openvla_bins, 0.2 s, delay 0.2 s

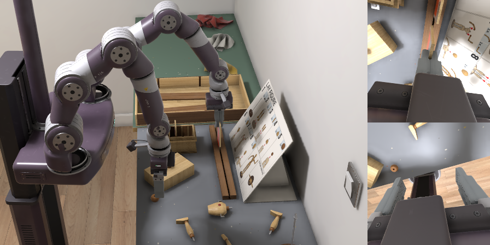R -72 191 1705, 1 83 56, -5 56 -83, 94. L 133 0 2029, 4 82 57, 100 -7 3, 4. Base. Camera 2114, -2 -83 -56

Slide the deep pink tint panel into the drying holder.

128 128 128 128 128 128 255 100 114 141 132 126 129 0 128 128 128
